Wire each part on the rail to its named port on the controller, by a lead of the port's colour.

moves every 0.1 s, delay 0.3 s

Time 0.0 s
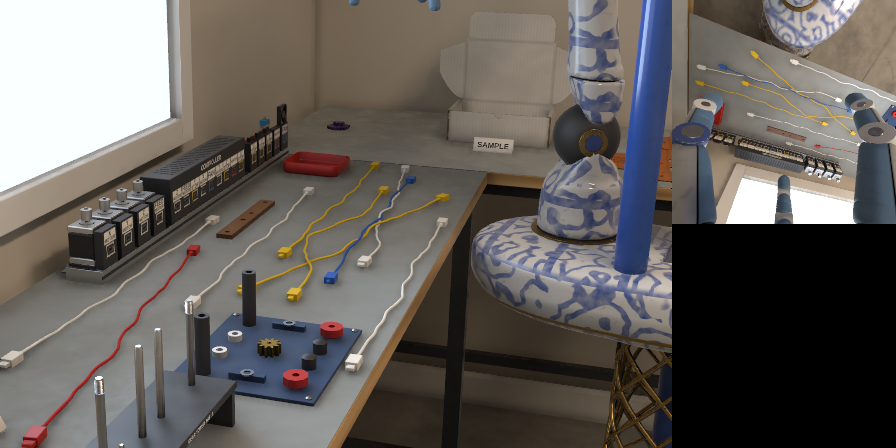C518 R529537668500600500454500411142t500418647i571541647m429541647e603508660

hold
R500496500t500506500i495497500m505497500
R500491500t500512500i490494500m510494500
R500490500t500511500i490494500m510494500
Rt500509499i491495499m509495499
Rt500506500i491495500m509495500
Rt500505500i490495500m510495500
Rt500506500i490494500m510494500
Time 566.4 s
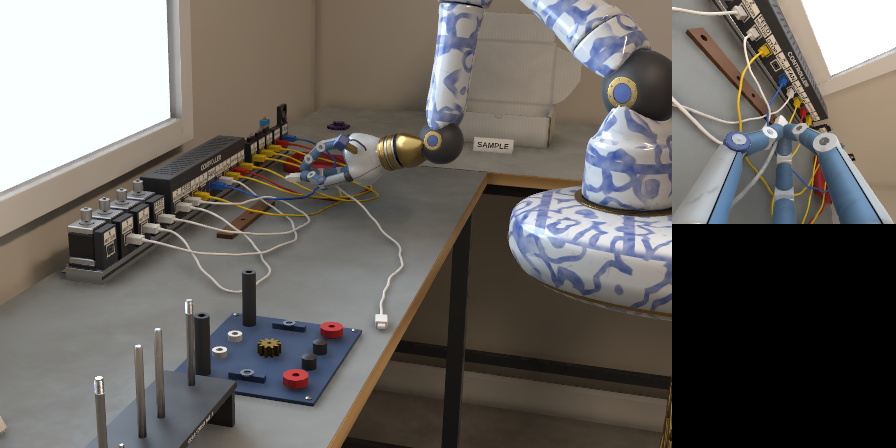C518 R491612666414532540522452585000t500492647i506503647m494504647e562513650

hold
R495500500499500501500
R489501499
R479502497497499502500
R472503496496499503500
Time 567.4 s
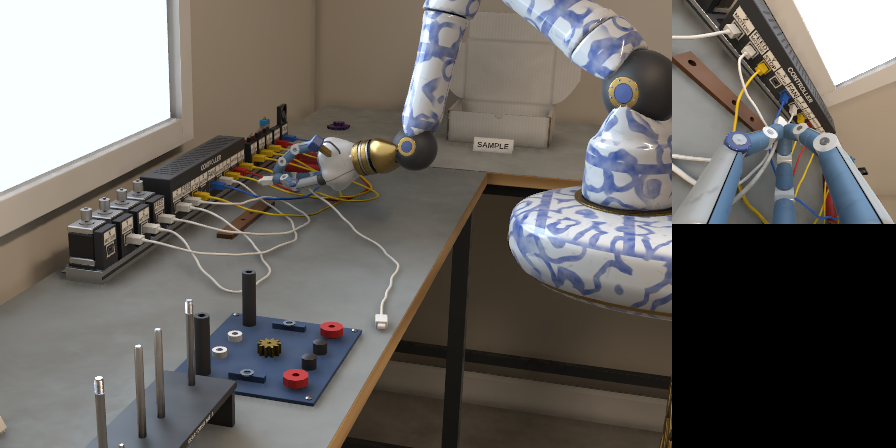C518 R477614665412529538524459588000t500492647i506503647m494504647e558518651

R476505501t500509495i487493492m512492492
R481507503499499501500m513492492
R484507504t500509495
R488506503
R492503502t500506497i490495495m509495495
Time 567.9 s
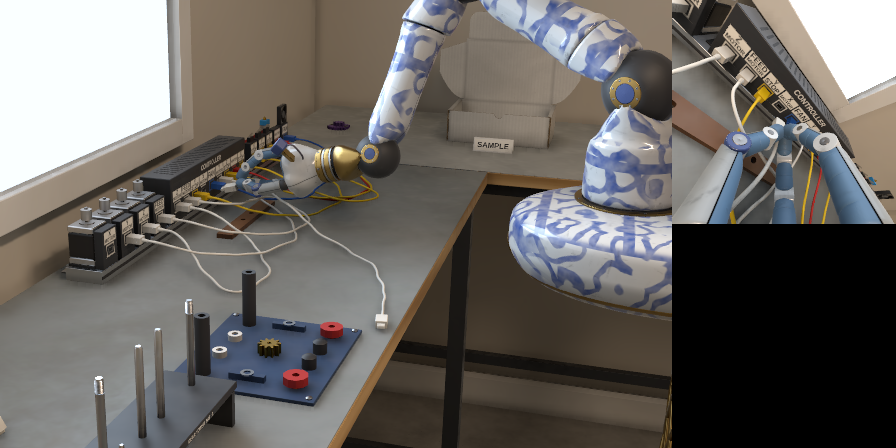C518 R462616665410527535525465590000t500493647i506503647m494504647e553525650

Rt500504498i493497497m506496497
Ri493497496
hold
hold
hold
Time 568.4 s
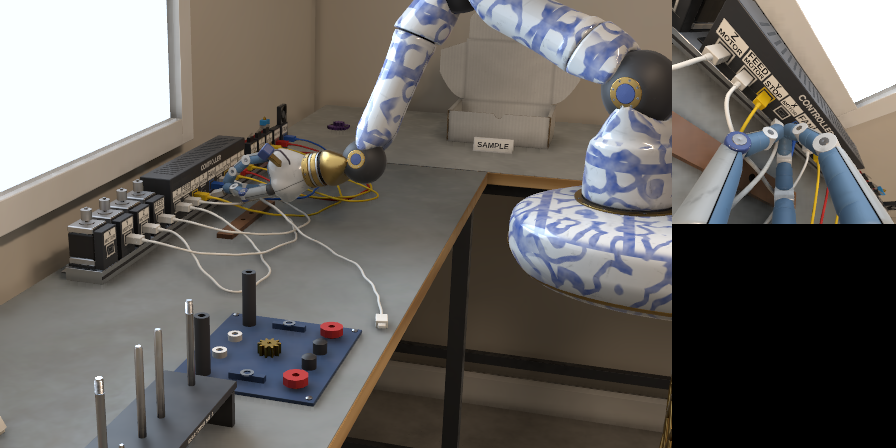C518 R457619666410527534524465590000t500492647i506503648m494504647e550529651

R500497500
R499495499
R498494500
R497495500
R496497501
R497498500
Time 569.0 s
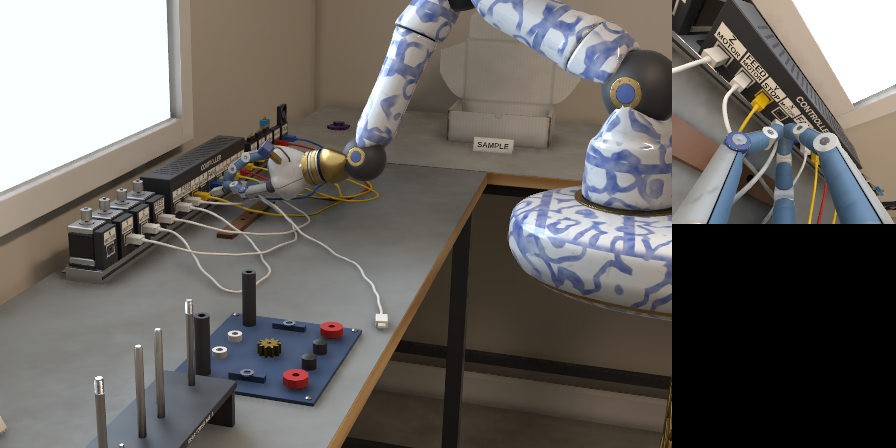C518 R457617666410527534524465590000t500492647i506503647m494504647e551528650

hold
hold
hold
hold
hold
R498500501
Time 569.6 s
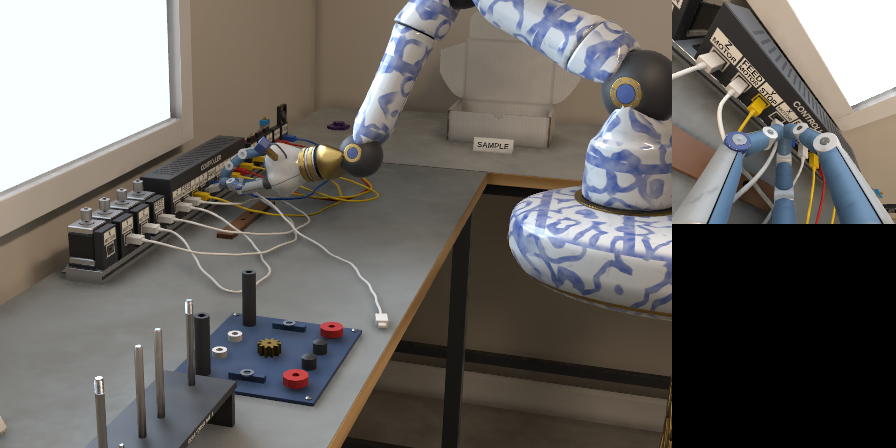C518 R456616666410527534524465590000t500492647i506503647m494504647e551528650

R497500501
R497500501
R498500500
R498500500
R498501500
R498501501
Ri492496496m507496496
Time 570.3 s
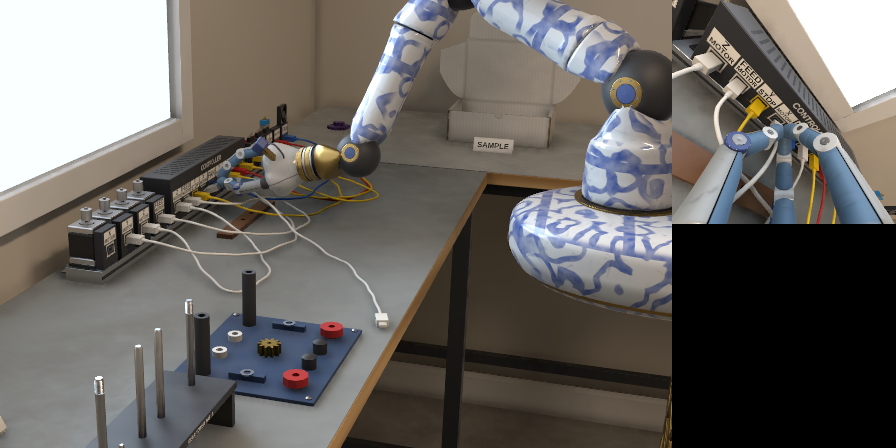C518 R455616666410527534524465590000t500492647i506503647m494504647e550528650

Rt500506497i491496495m508495495
R500500500t500507496i490495494m510494494
Rt500508496i489494493m511494493
Rt500509496i488494493m512493493
Rt500509495i487493492m513493492
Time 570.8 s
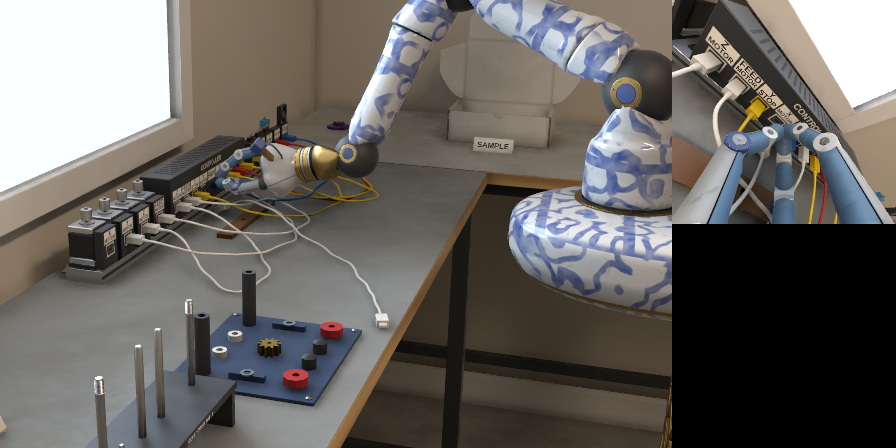C518 R454617666410527534524465590000t500492647i506503647m494503647e550529650

Rt500504498i494497497m505497497
Rt500503498
Ri495497497
Rm505497497
R501500500500501498500t500500499i498499498m501499498
R502500500499502495500t500495500i505503499m495502499
R503499499499503491500t500491500i509505500m491505500
R505500499499503487500i508505500
R506500499498503485500
R507500500497504483500
R506500500496504483500m500501500
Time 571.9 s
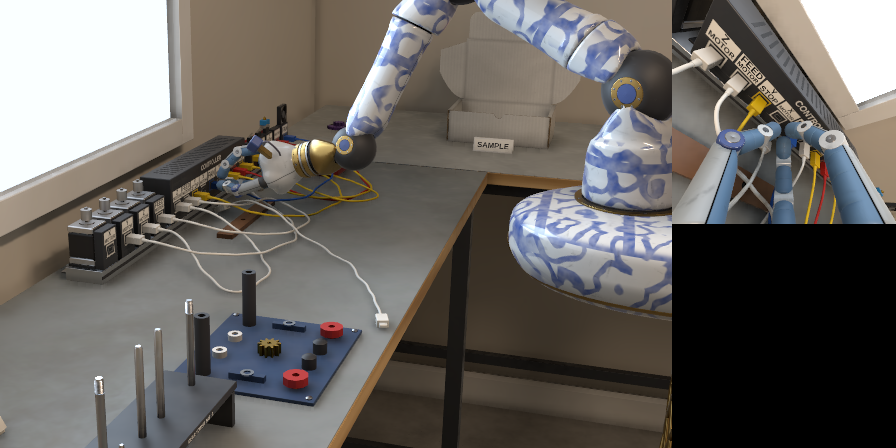C518 R455617666414535537524464590011t500485647i511506647m488506646e550526648

R506500499496504483500i500501500
R506500500496503484500t500501500
R506499500496503485500
R504500500497502489500
R502499499498501493500
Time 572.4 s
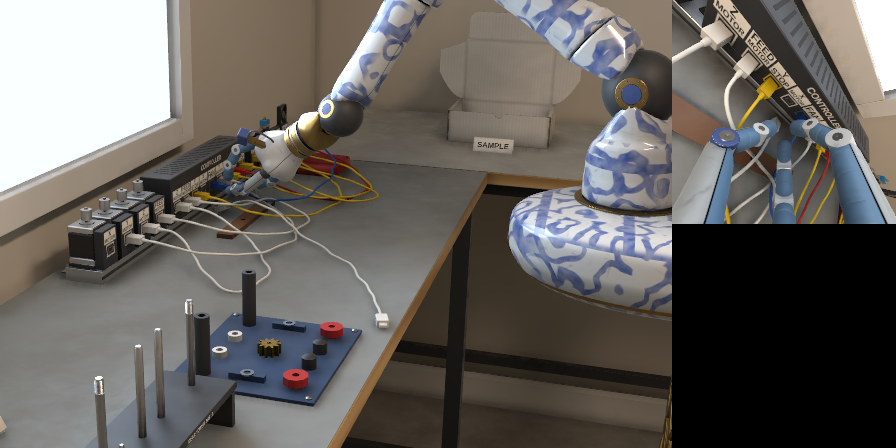C518 R459618666432563538518463591019t500483647i515508647m485509647e550514634

R501500500499501497500
hold
hold
hold
hold
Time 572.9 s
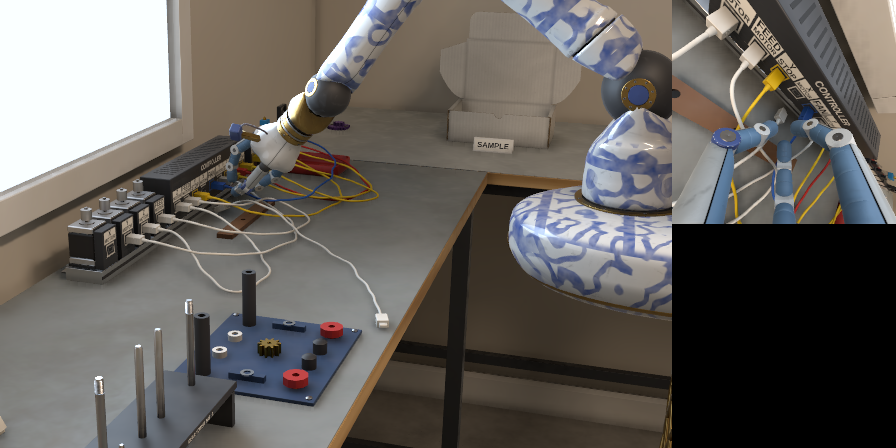C518 R461618666440571537515465592018t500483647i515509647m485509647e548511626

R500501501500499500500t500495500i504502500m496502500
R498504502
R497507502500498500500
R495509502500497500500
R495509503500496500500
R495508504500497500500
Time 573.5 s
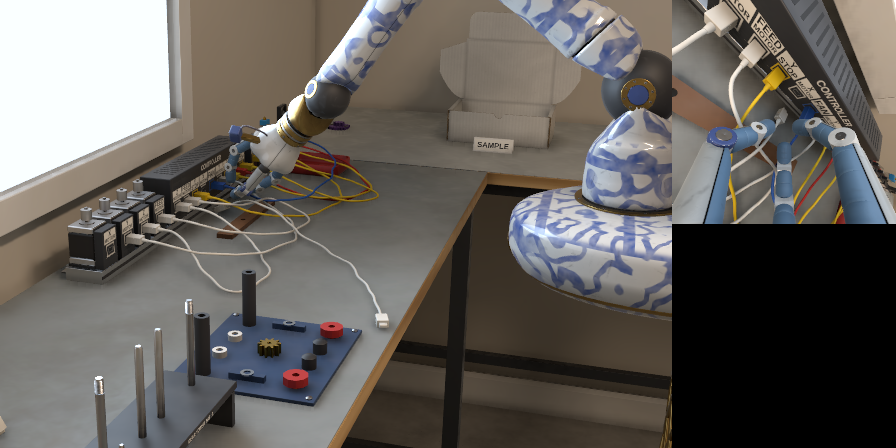C518 R460620666440571536514465593026t500479647i518510647m482511647e548513628

R496506503500498500500
R496503501500498500500
R498502500
Rm500500499
hold
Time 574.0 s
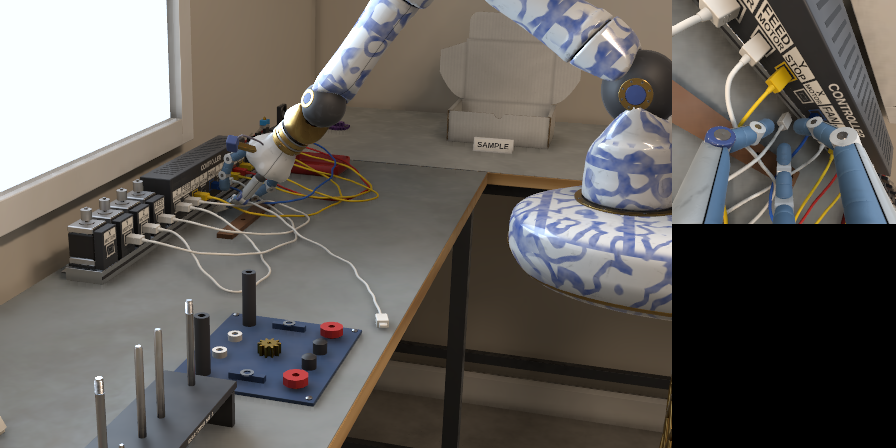C518 R458624668438571533510465593027t500479647i519511647m481511647e547516632

hold
hold
R499501501500499501500
R497502502500498501500
R496503503501497502500
R495504503501496502500
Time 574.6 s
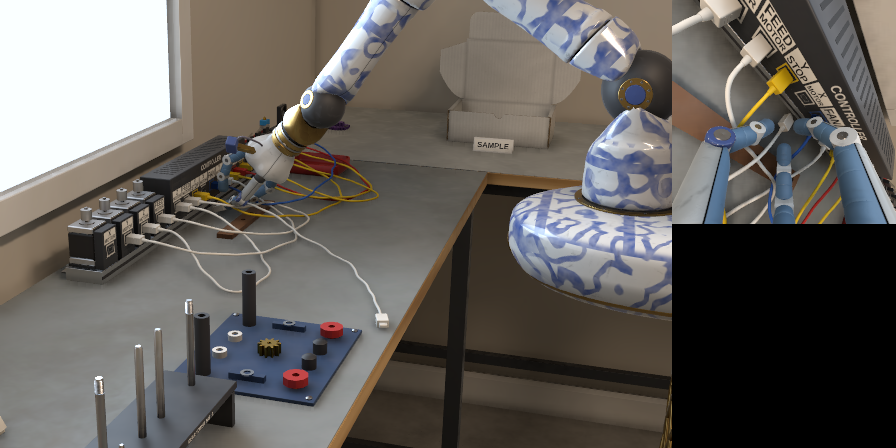C518 R457624668438571533509465593027t500479647i519511647m481511646e547517632

R496504503501496502500m501500501
R496503503501497502500
hold
hold
hold
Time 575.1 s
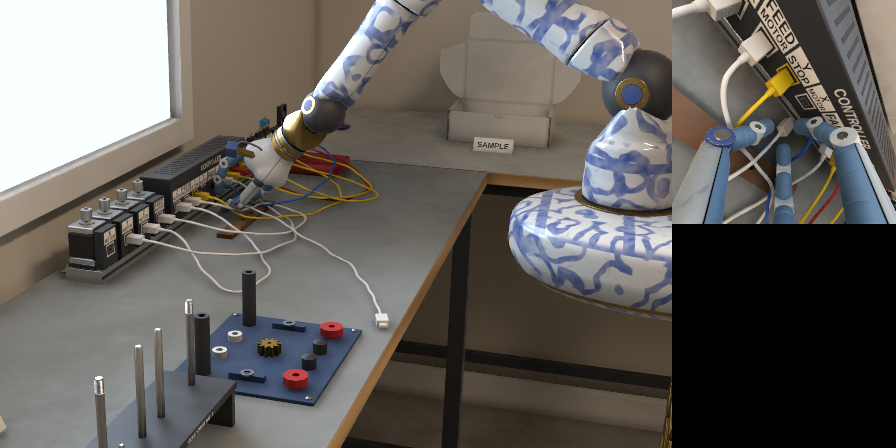C518 R455626669434569530505463593027t500478647i519511647m481511647e548521639

Rm501500499
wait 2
R499501501
R497502501500501501500m501501500
R495503502500502501500
R494503503501503502500
R495503503501503502500
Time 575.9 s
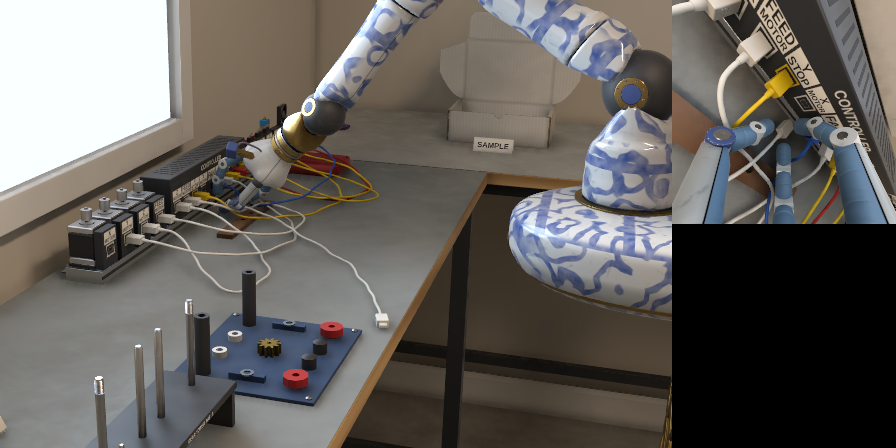C518 R454626670433568530505463593027t500478647i519511647m481510646e548521640

R496503503
hold
Rm499500500
hold
hold
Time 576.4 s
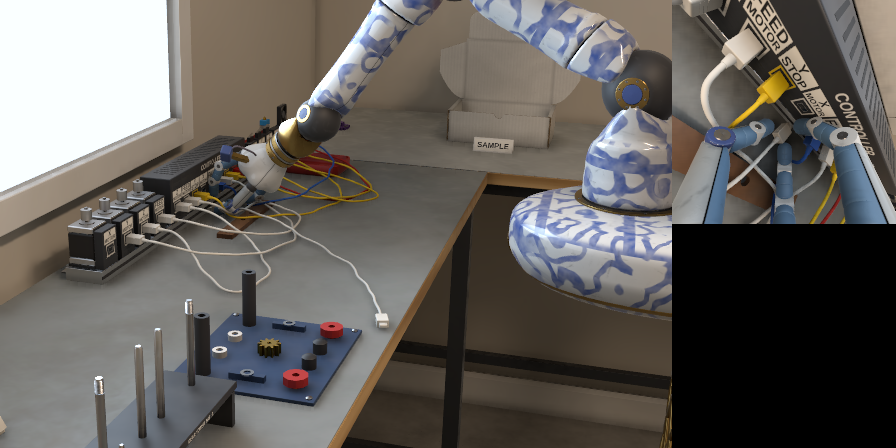C518 R452628671433566533509463592027t500478647i519511647m483511646e546524639

hold
R499500500501502501500t500502499i497498499m501498499
R499501500501503502500t500506498i493496497m506496498
R499501500501503503500t500502500i498499499m501499500
R499501501501503503500t500503499i496498498m504498498
Rt500504499i495497498m505497498
Rt500504499i496498499m504497499
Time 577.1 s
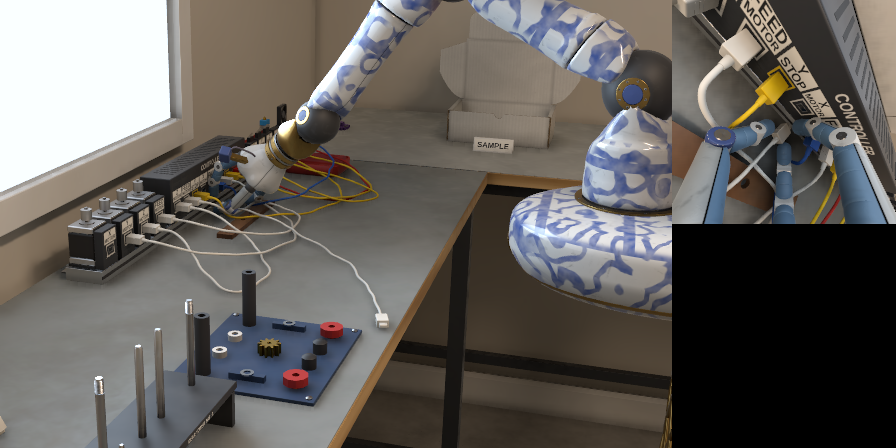C518 R452628671433565535511462592022t500480646i516509646m484510645e545524638

Rm503498499
Rt500501500i500500501m502498500
Rt500502499m503498499
Rt500506498i496497498m507495497
R499501501t500508497i494496497m509494496
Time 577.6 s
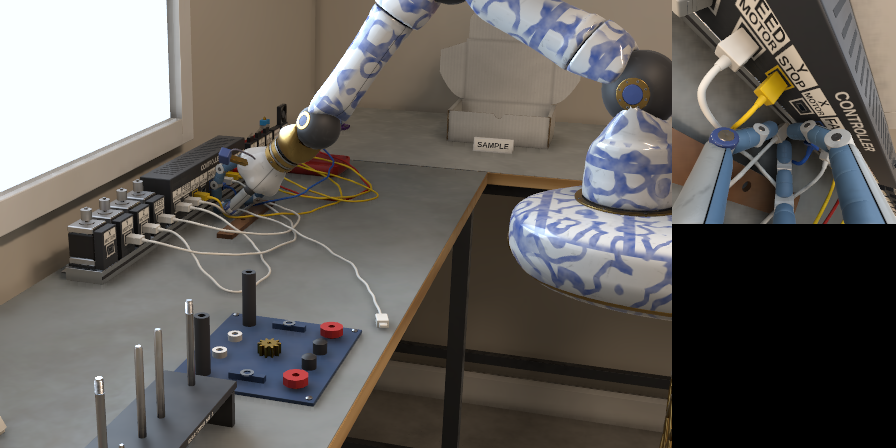C518 R452628671432563537515462591014t500483646i511506644m486508645e545525638

Ri494497497
Ri496498498
Rt500507497
R499500500m508493496
R501499498
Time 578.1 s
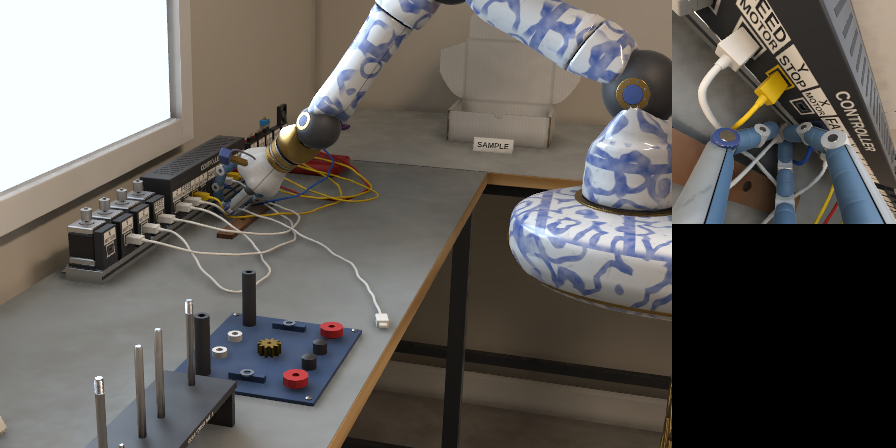C518 R452628671432563537515462591009t500485645i506503642m488509645e545525639

R503498496
R506497494
R507495493
Rt500505498i500500501m505495497
R501498498t500504499m504495498
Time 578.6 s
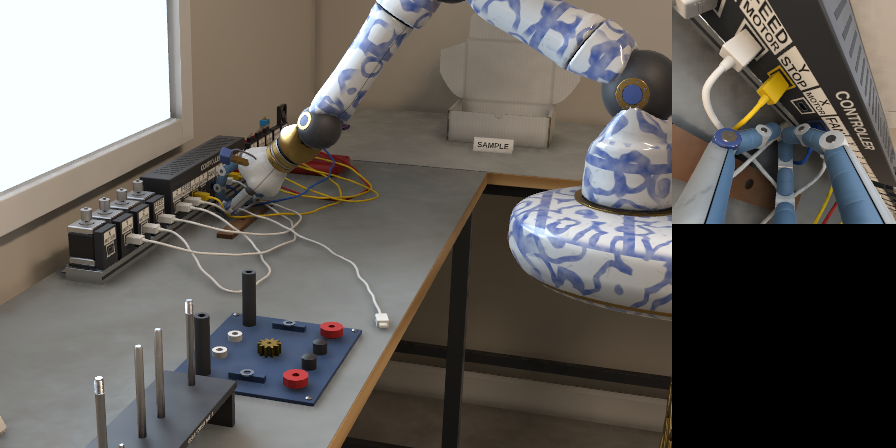C518 R453628670432563538515462591005t500487645i504503641m490508645e545524638

Ri501501501m503495498
Rt500503499i502501501m502496498
R501500500t500502499i503502502m501496499
Rt500501500i503502503m500497500
Ri503502502m499498500
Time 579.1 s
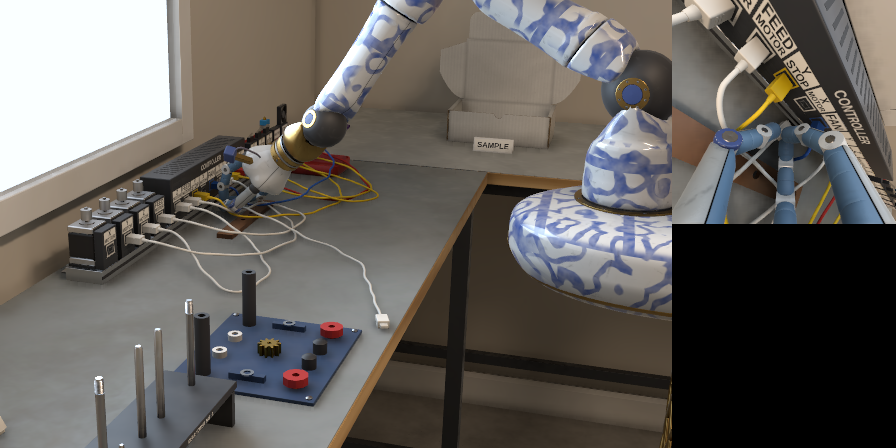C518 R454626668432563538515462591005t500487645i505503642m491508645e546522638

Rt500501500i503502501
Rt500501500i502501501m500498500
R501500499500501499500m500498500
R502499498499502497500i501501501
R503499497498503495500t500501500m500499500
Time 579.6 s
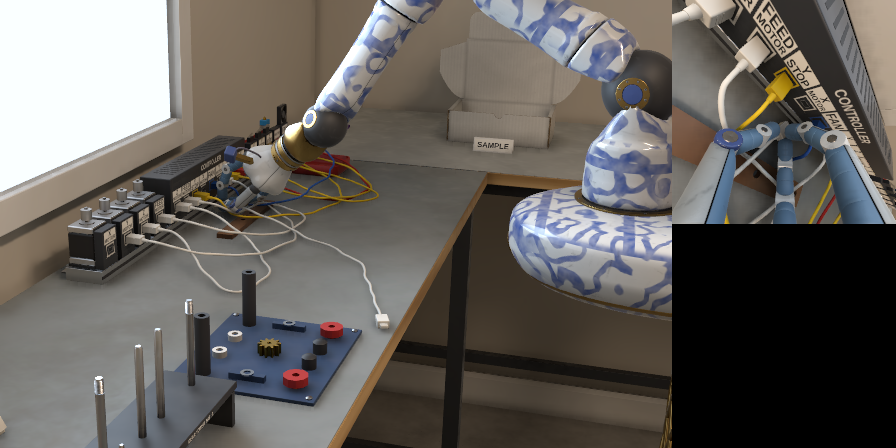C518 R455626668432563538515462591009t500486646i509505645m489508646e546522638

R504499496496503493500
R505500495496503493500
R504498495496503493500
R503499496497503495500t500497500i503502501m498501501
R502498497498503496500
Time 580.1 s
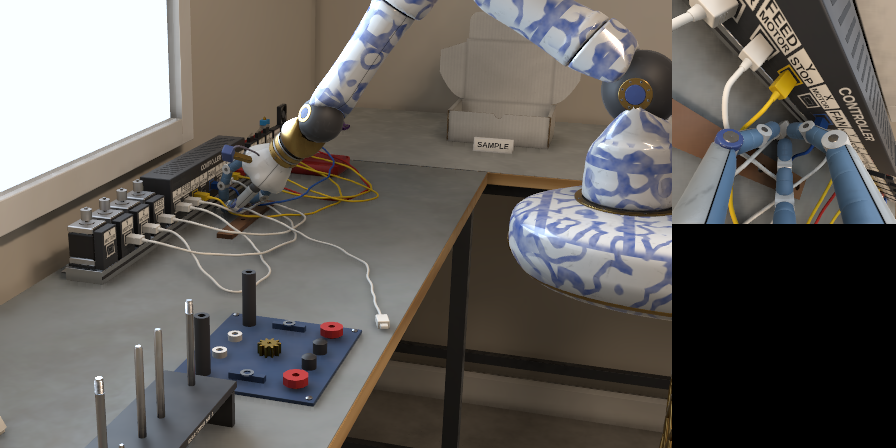C518 R456627667438569538515464592011t500486647i510506646m488508646e545520632

R502499499
hold
R501500500500500500500i501500500m499500500
R500500500
hold
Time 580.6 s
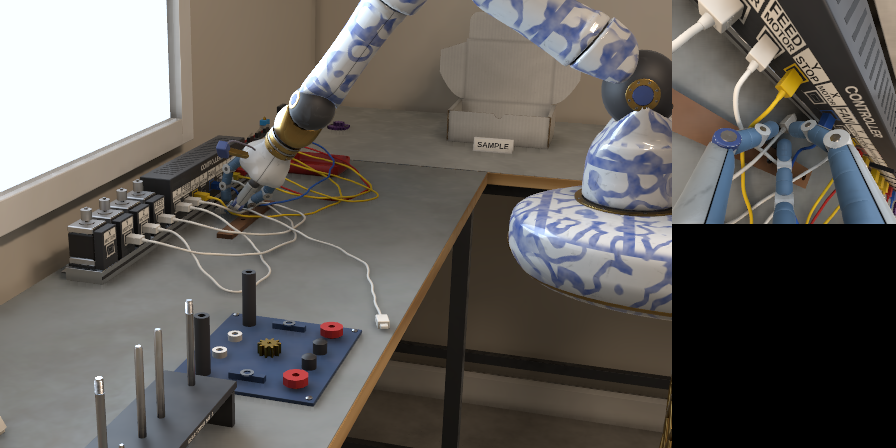C518 R457626665445575537517467593015t500484646i513508647m487508647e542518620

hold
hold
R500501500500503500500t500495500i505503500m495503500
R499502500500506500500
R499502500500507500500
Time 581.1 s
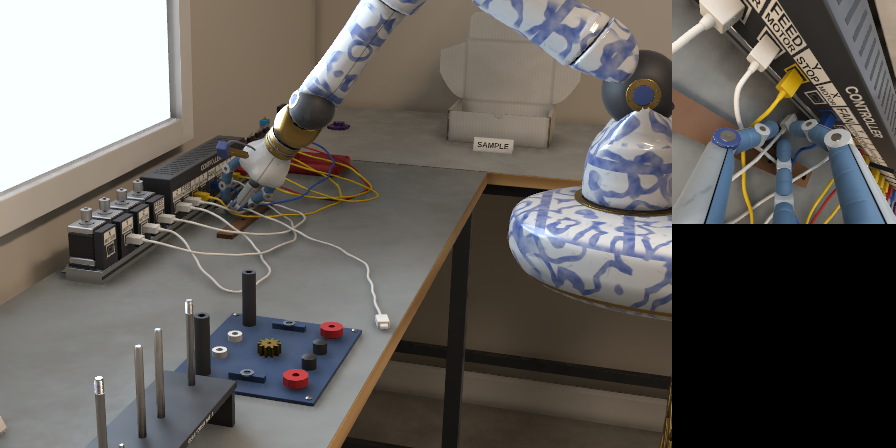C518 R458626665445575537517467593016t500484646i514508647m486508647e542518620

R498501500500506500500t500497500
R497500502500504500500
R495501502
R495502504t500499501
R494503505
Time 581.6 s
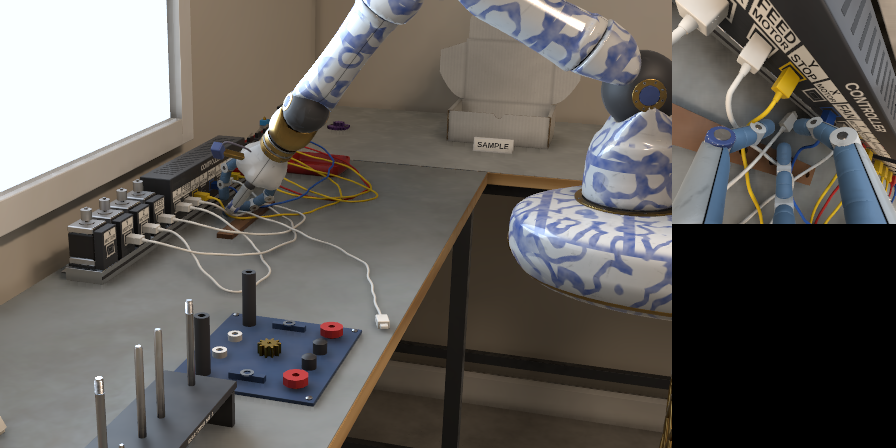C518 R457627666449575541525467591026t500479646i518511647m482511647e538521611

R495503505
R495502503
Rm499499500
Rt500501500
Rm499498500
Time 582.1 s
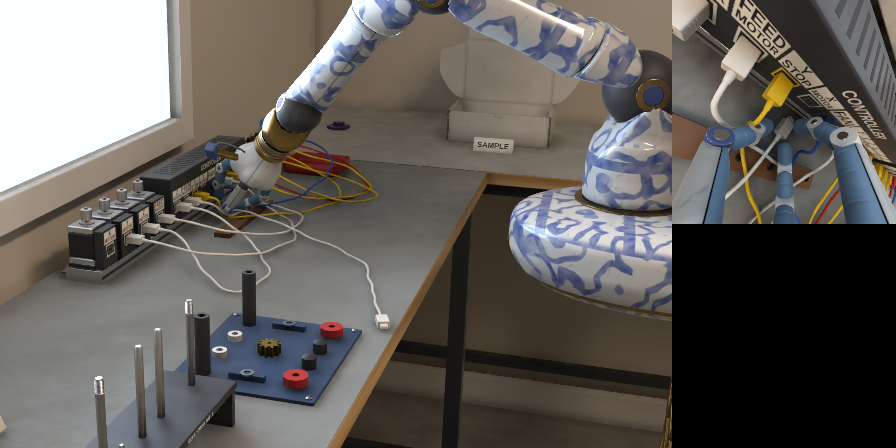C518 R455628668449575542526467591028t500477647i518511647m482512647e535525606

hold
Rt500501499m498498500
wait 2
Rm498498500
R499502501
R499503501500499501500
R499502502501498502500e508489537
R498501503501498502500e510489543
R496500503501497503500t500500501m496498501e509494537
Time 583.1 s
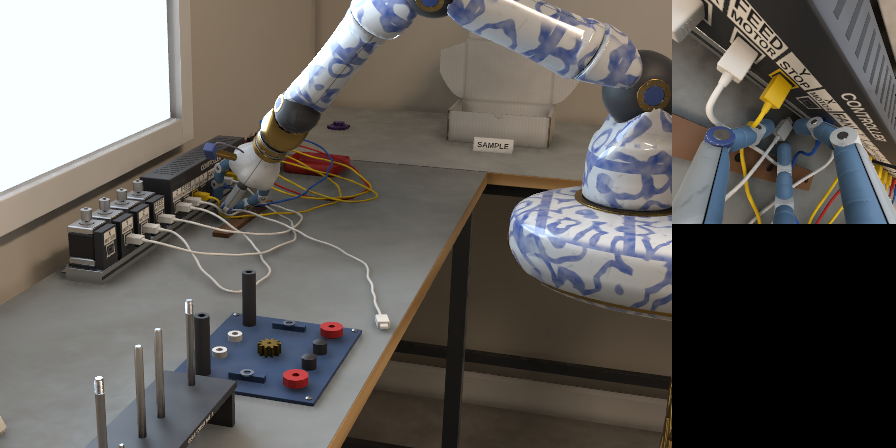C518 R454628668449575542525467591026t500479646i518511647m482511646e535527605

Re506498524
hold
R498501500m496499501
hold
hold
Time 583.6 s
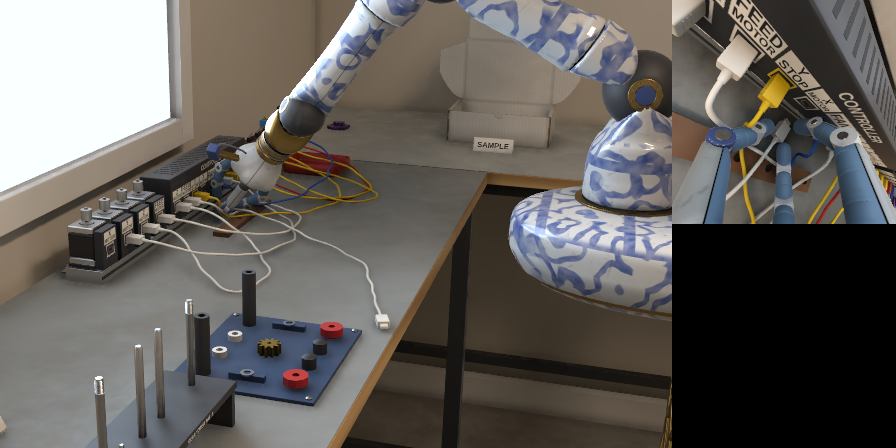C518 R454628669446573542523466591026t500479647i519511647m482510646e539523619

R498501501500498500500t500506500i496497500m503498501
R498501501500496500500
R498502501i496497500m504498500
Rt500503499i497499499m503498499
R498502500t500507497i493496497m507495497
Rt500510495i489494494m511492494
Rt500510496
